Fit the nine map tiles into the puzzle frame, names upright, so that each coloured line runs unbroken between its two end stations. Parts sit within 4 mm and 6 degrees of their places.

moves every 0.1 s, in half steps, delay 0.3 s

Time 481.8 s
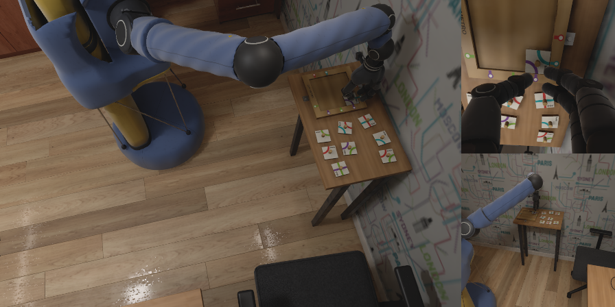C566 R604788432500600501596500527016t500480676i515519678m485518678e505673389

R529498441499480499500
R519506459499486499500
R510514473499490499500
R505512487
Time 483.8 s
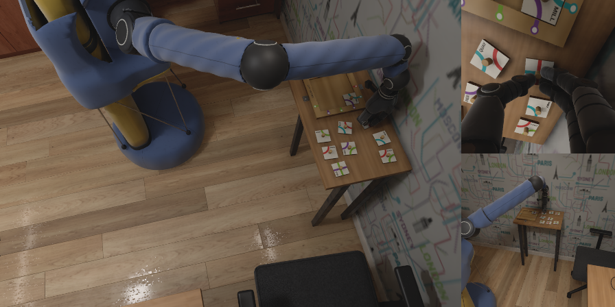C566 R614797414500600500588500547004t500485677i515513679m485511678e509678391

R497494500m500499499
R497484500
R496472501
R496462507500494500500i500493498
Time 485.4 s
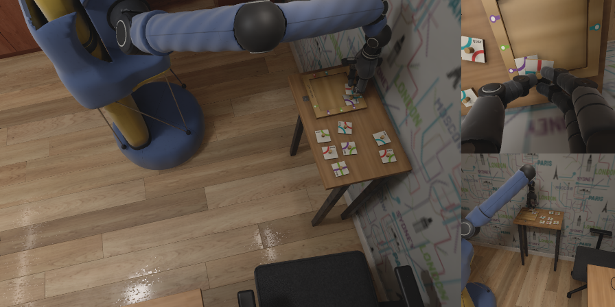C566 R601788449500600499493501600001t500487677i515513679m485508677e506658405

hold
hold
hold
R497498500
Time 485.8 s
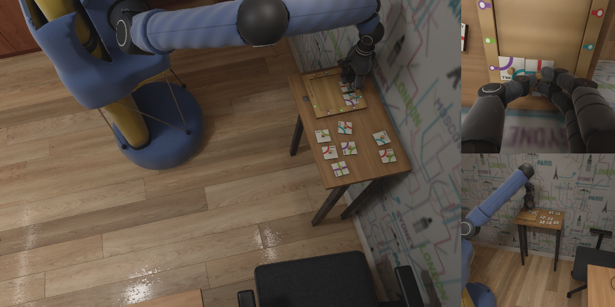C566 R599792453500600500479500598001t500487677i515513679m485508677e507658406

R496500498
R496502498500498500500
R497504500
R499504501
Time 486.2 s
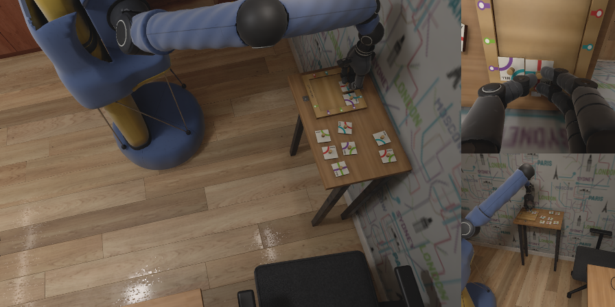C566 R599792453500600500479500598001t500487677i515513679m485508677e507659406

R499504501
R500504500
R500504497
R503502497
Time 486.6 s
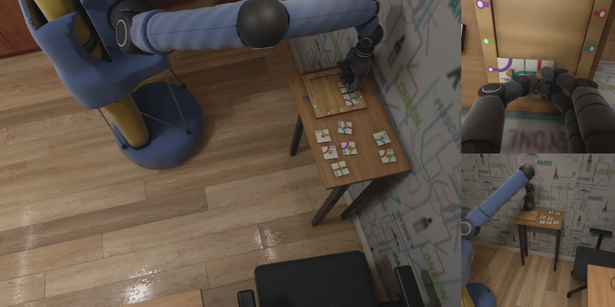C566 R599793453499600500479500598001t500487677i515513679m485508677e508659406

R503502497t500503499i500494498
Rt500501500i500498499
R497500500t500499500i500501500m500501500
Rt500498500i500502500m500503500
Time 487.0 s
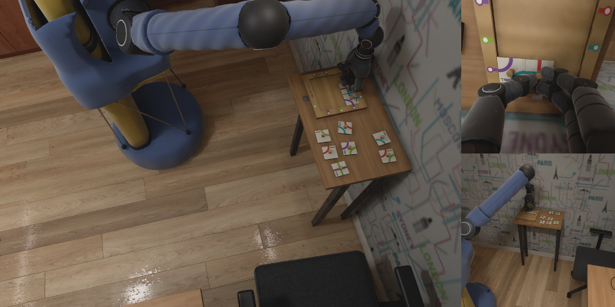C566 R600795452499600500479500598001t500487677i515513679m485508677e509660406

Rt500497500i500503500m500504500
Rt500496500i500505500m500505500
Rt500495500i500506500m500507501
Ri500505499m500507501
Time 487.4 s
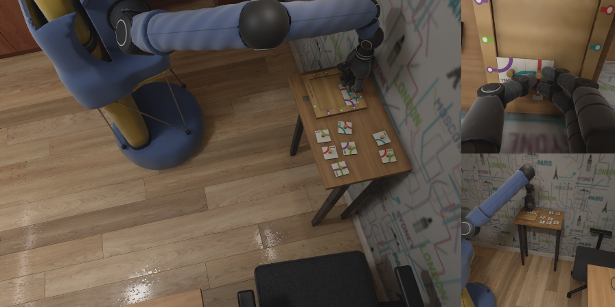C566 R600795452499600500479500598005t500485677i515515679m485510677e509660406

hold
R499494501i500500499
R499484501i500499500
R497472500i500498500m500501500
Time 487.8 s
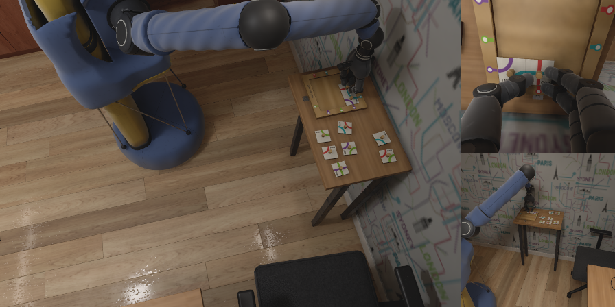C566 R600795452500600500479500598016t500480677i515520678m485517678e509660406

R499462496
R502462490
R510474476500498500500
R519488457500496500500
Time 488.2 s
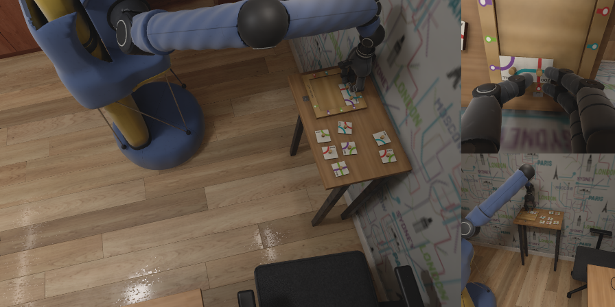C566 R600791451500600500479500598016t500480677i515519678m485518678e507658406

R528496437500494500500
R536498422500492500500
R540498412499492499500
R542496407499492499500
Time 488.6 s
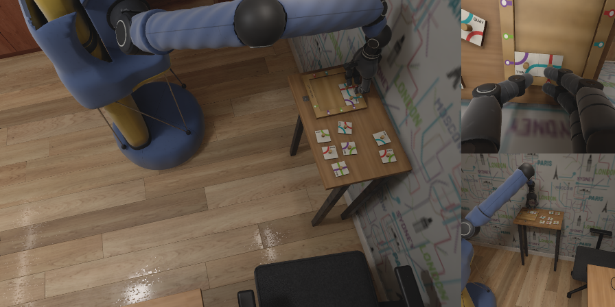C566 R604788443500600500476499597016t500480677i515519678m485519678e506658405

R543496406499490499500
R543496406499490499500
R542496407499492499500
R540496415499492499500
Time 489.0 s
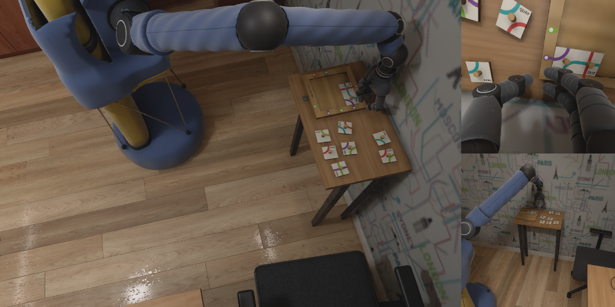C566 R614788424499600501469499595016t500480677i515519678m485519678e508661405

R534496426499494499500
R525498440497494497500
R516506459
R510514473499498499500
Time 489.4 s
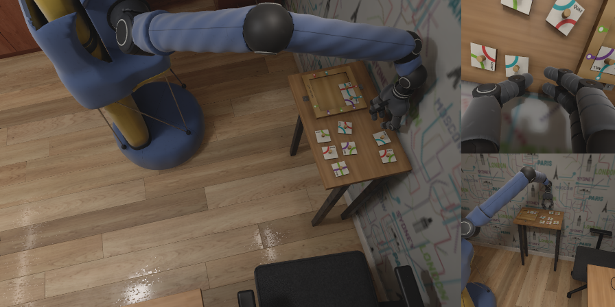C566 R623788405499600501464499593016t500480677i515519678m485519678e512665406

R505512487
hold
hold
hold
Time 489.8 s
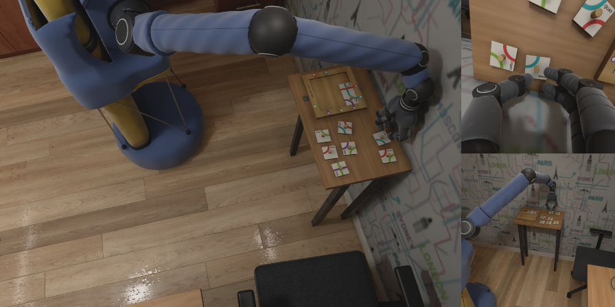C566 R626791398500600500462499593016t500480677i515519678m485519678e514668407

hold
R497504500
R496512498501500499500
R496518498503500497500
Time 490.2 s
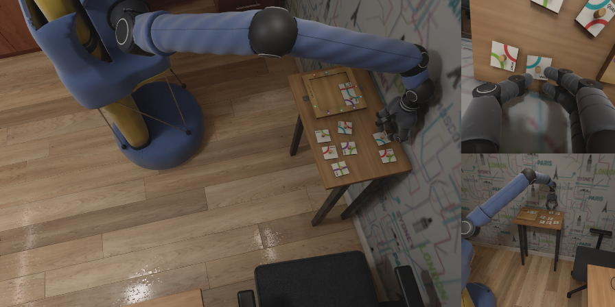C566 R626791398500600500462500593016t500480677i515519678m485519678e514668407

R497518500t500505499i500497500m500496500
R496516501t500506499i500496500
R497510503501500499500i500496500m500496500
R496504501t500505500i500496500m500496500
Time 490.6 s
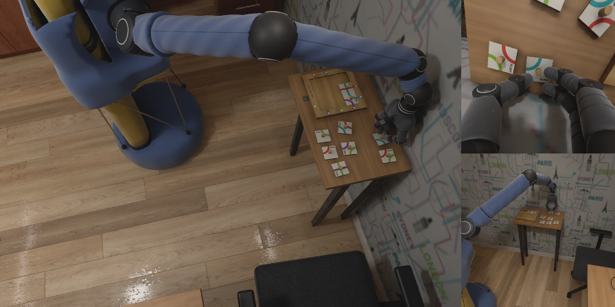C566 R626795398501600501462499593015t500481677i515518678m485518678e514670404

R497502500i500496500m500496500
Rt500499500i500501500m500496500
Rm500495500
Rm500495500
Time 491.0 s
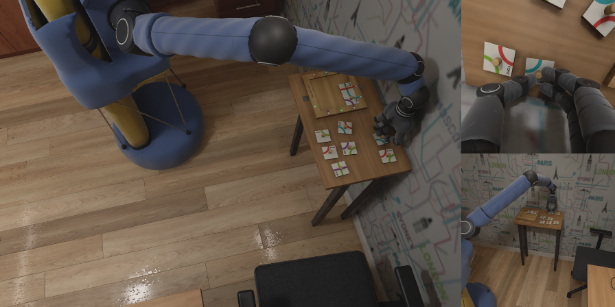C566 R625797398501600502462499593004t500487677i515514678m485513678e514671403

Rt500501500i500498500m500500499
R496494501t500504499i500496499m500500499
R496484501t500505499m500500499
R497472503i500496499
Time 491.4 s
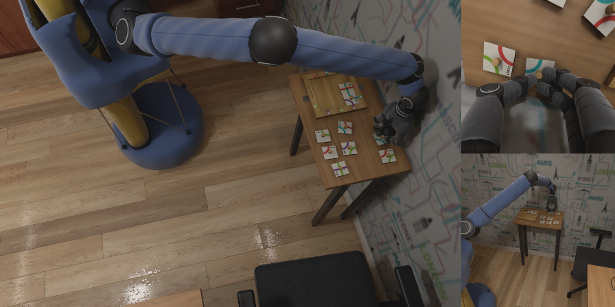C566 R626797398501600502462499593003t500486676i515515678m485508678e514672403

R496460507m500499500
R491456514i500495499
R485458528500502500500t500503499i500495498m500499500
R479462545500504500500m500499500
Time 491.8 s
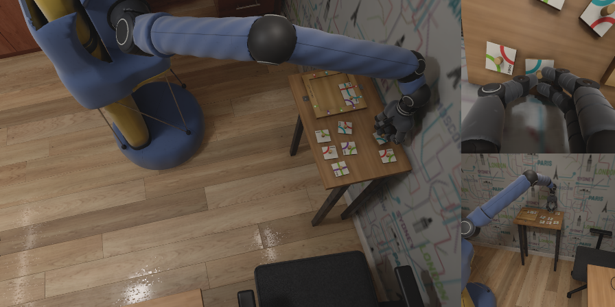C566 R625793399502600502462499593001t500488676i515515678m485508677e513669403

R469476566500506500500
R462488584500506500500
R456496595500506500500
R454496599500508500500
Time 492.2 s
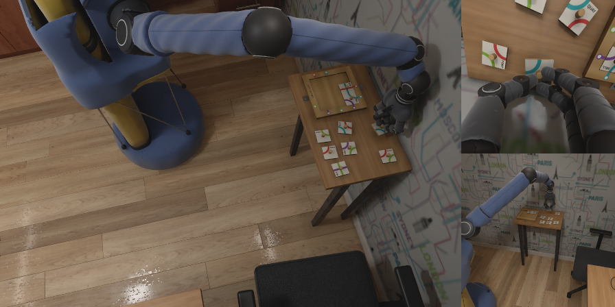C566 R621786408502600502465499594000t500488676i515514678m485507677e509663403

R455496601501508501500
R454494602501508501500
R454496599501508501500
R454496599501508501500
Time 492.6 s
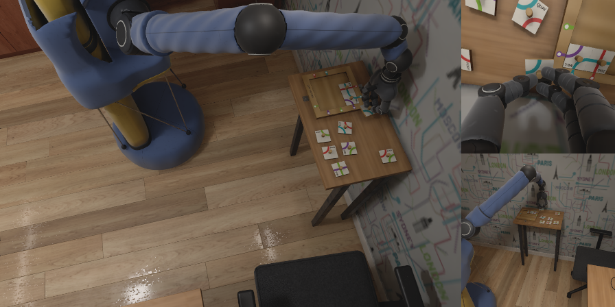C566 R612786428503600501470499595000t500488676i515514678m485507677e506660403

R456496598501506501500
R458496595501506501500
R463504580503506500500
R469512563503506500500
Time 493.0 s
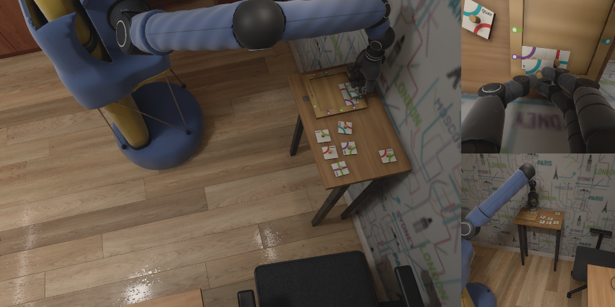C566 R603786449502600501475500597000t500488676i515514678m485507677e505657405

R478520543
R487522529
R493514515
R496502504500500500500
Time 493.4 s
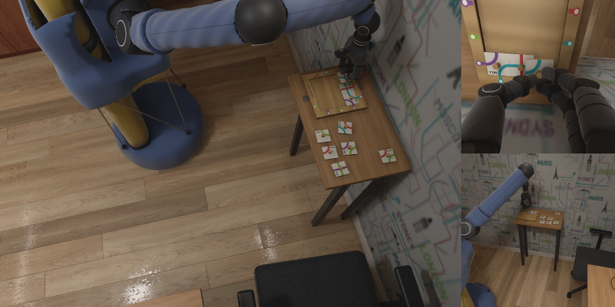C566 R597789463502600501479499598000t500488676i515514678m485507677e507657407

hold
hold
R497500497500504500500
R499504496500508500500
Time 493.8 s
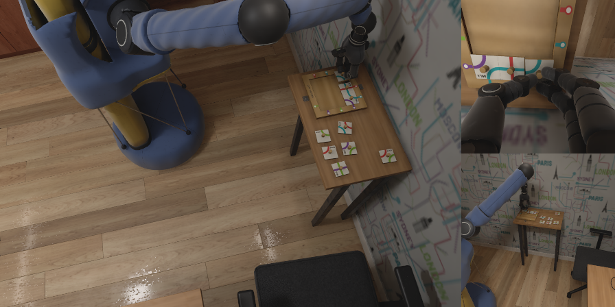C566 R596791465502600501479499598000t500488676i515514678m485507677e508658408

R497506497
R497504500
R496502501
R499504501
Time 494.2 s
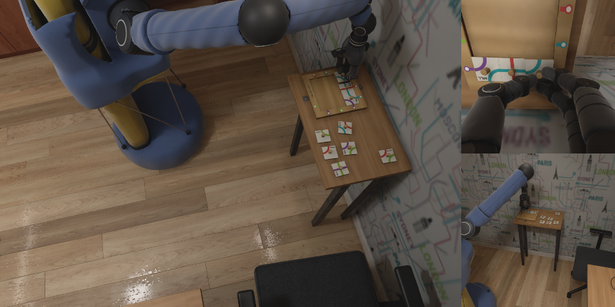C566 R597792464502600501483499598000t500488676i515514678m485507677e509659407

R500504500
R501504501500502500500
R501502501
R500502503i500496499
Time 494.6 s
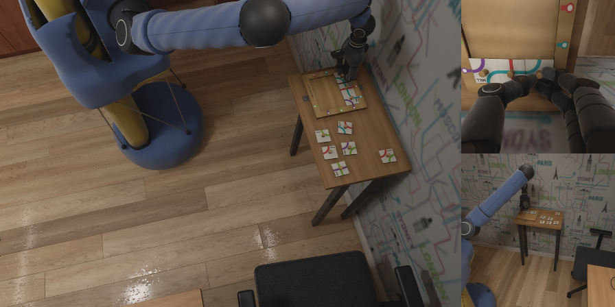C566 R597794464502600501482499598000t500488676i515514678m485507677e509660408

R499500501t500501500i500499500
R499500501t500499500i500501500m500501500
Rt500498500i500502500m500503500
Rt500496500i500503500m500504500
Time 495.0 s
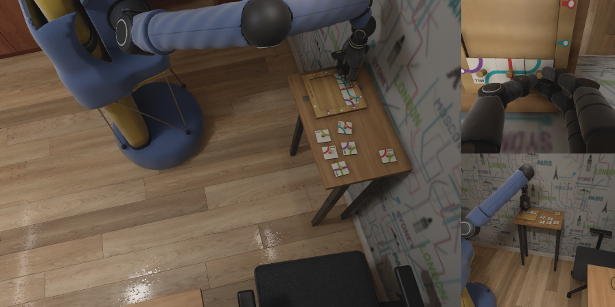C566 R597795464502600501483499599001t500488676i515515678m485507677e510660408

Rt500495500i500505500m500505500
Rt500495500i500506500m500508501
Rt500496500m500507501
R497494500i500502500m500505501
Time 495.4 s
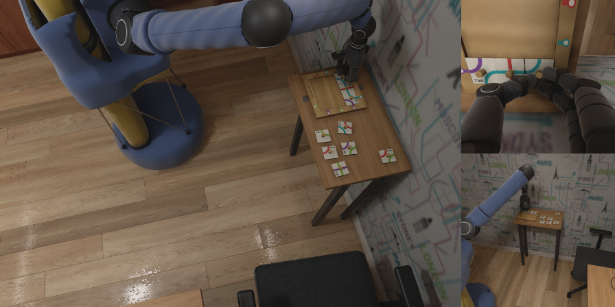C566 R597795464502600501483499599008t500484676i515517678m485511677e510661408

R497484500
R497472500i500499500
R496462496500502500500i500497500m500501500
R495462489500506500500
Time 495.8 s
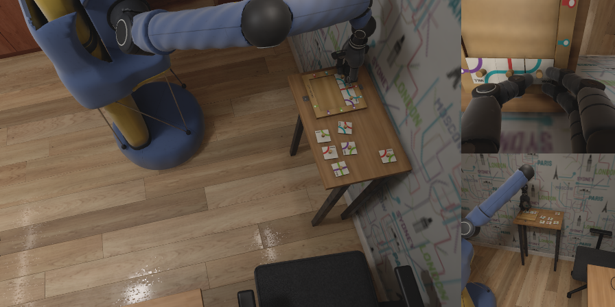C566 R597795464502600501483499599017t500480676i515521678m485517678e510660408

R494474470500512500500
R490490449500520500500
R486496425500530500500
R484498408500538500500
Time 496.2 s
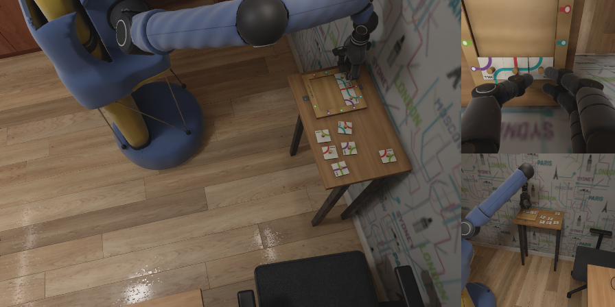C566 R597788461502600502488499599016t500480676i515519678m485518678e506658405

R482496398500542500500
R481496394499544501500
R480496389499546501500
R481498388499548501500
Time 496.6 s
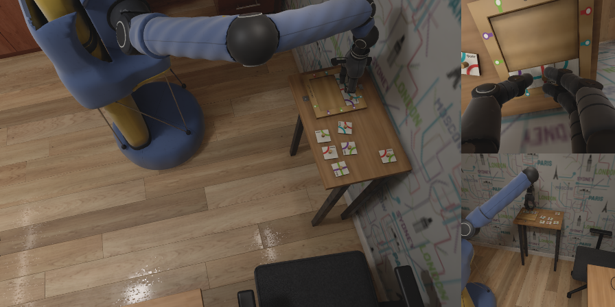C566 R594788443503600502513498599016t500480676i515519678m485518678e499662391

R481498388499546501500
R482496389497546503500
R482496389497546503500
R482496389496546501500e469508471
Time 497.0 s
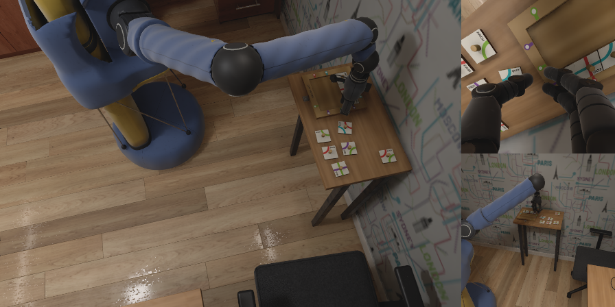C566 R590788419502600501546498589016t500480676i515519678m485518678e490669377

R481496388499546501500e471492481
R481492388499546501500e474502478
R481494391499544501500e478502483
R482498398499542501500e482494493
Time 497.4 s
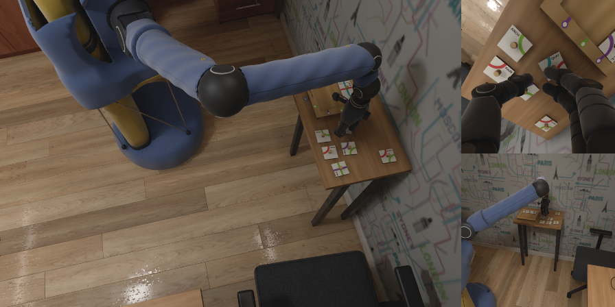C566 R587788396501600501573499569016t500480676i515519678m485518678e482672368

R485494412497536500500e489498494
R486498430499530501500e495512489
R491508450499522501500
R494516470499514501500
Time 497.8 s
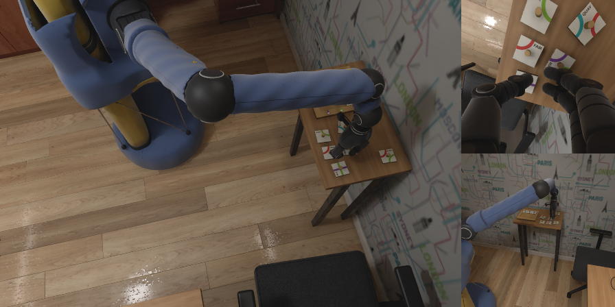C566 R584788374500600501590499544016t500480676i515519678m485518678e476671365

R495512486
hold
hold
R497496503
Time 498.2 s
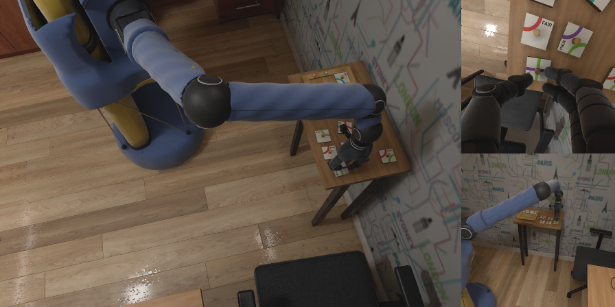C566 R583791366499600500594500533016t500480676i515519678m485518678e476674362

hold
R497506500
R497512500
R497518500
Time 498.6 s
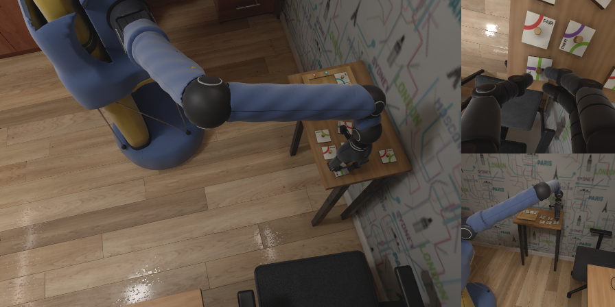C566 R583791366499600500594500533016t500480676i515519678m485518678e476674363

R499518501t500504500i500496500m500496500
R497514503t500505500i500495500m500495500
R497508503i500495500m500495500
R497504500t500505500i500495500m500495500
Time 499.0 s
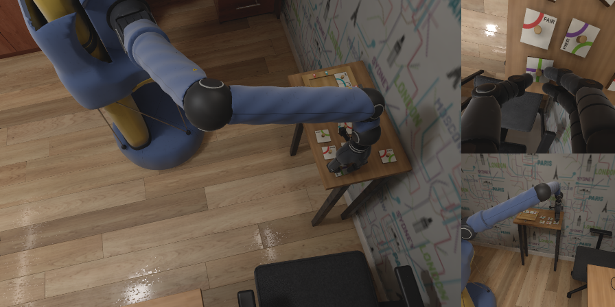C566 R583795366499600500594501533014t500481676i515518678m485518678e476676362

R497502500t500505500i500495500m500495500
Rt500499500i500499500m500495500
Rt500501500i500498499m500498500
Rt500504498i500496498m500499499
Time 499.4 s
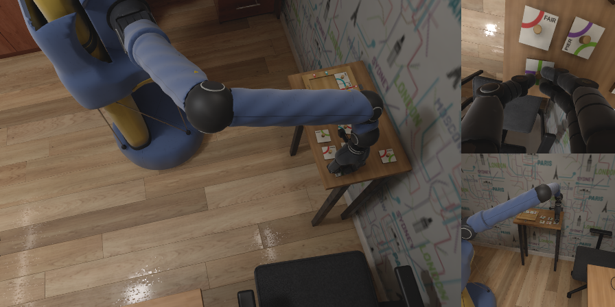C566 R583797366499600500594501533004t500486677i515513679m485511678e477677361

Rt500506498i500495498m500499499
R499496501t500506498
R499486501t500505498
R497472503
R497460506500496500500t500503499
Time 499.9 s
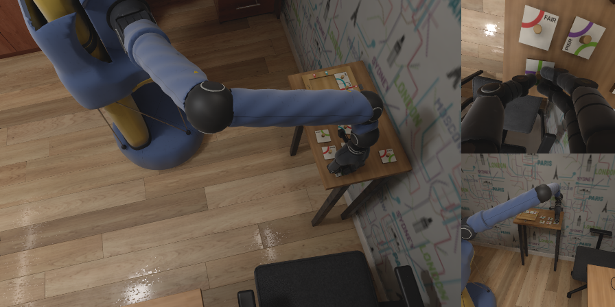C566 R583797366499600500594500533001t500487676i515513678m485509677e477677361

R497456511500488500500t500502499i500496499m500501500
R498458524500472500500
R498462538500456500500
R502474554500436500500t500503499
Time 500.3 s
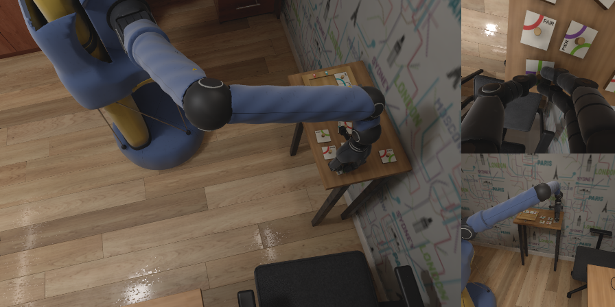C566 R583791367500600500593500537001t500487676i515513679m485509677e476674363

R503486569500418500500e520462539
R503496581500408500500i500495498m500499500e523460544
R503496584500404500500t500504499e523462547
R503496584501402499500e524464549
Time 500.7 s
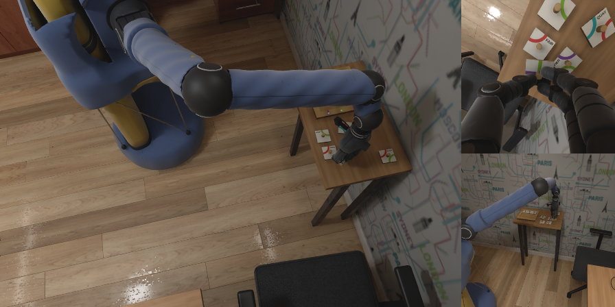C566 R583786378499600500568501574002t500487677i515513679m485509677e477665369

R504494585501402499500t500505498i500494498m500499499
R504494585501402499500m500499499
R504496585501400499500
R503496584501400499500
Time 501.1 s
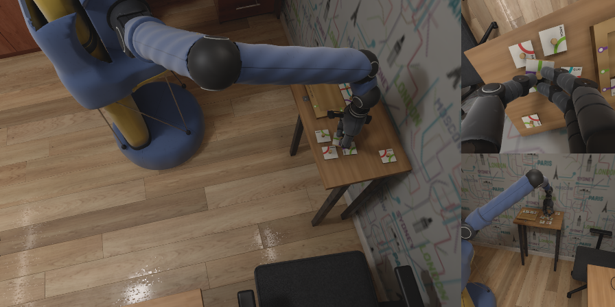C566 R584786395500600499503501600001t500487677i515513679m485508677e482655380

R503496584500402500500
R501494585500402500500e528466570
R504494585501402499500e527472563
R501496582503404500500e525502526
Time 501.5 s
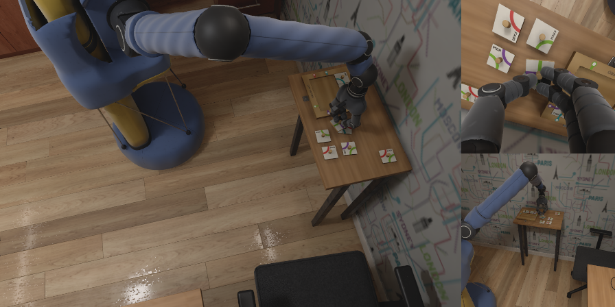C566 R586786413500600499435501576000t500487676i515513679m485508676e487647393

R501498576503410500500e526534486
R503506564501422499500e527540482
R503510552500436500500e528520509
R499518540500456500500e526512519
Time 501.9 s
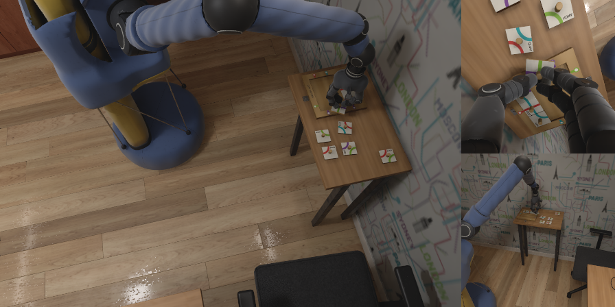C566 R587786431500600500401500517000t500487676i515513679m485508676e491645401

R499520528501472499500e523520503
R497514511501486499500e516524490
Rt500503499i500495498m500501501e509516492
Rt500502499
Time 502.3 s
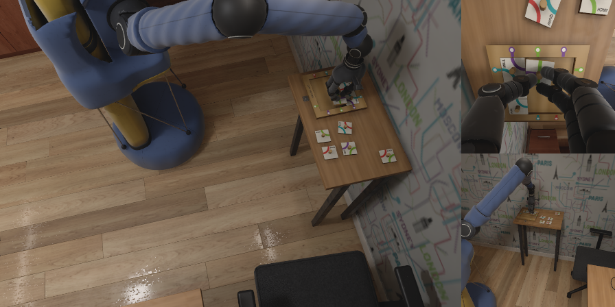C566 R587790440500600500402500481000t500487676i515513679m485508676e495647403

hold
hold
R499500499500498500500t500503499
R499504496500494500500
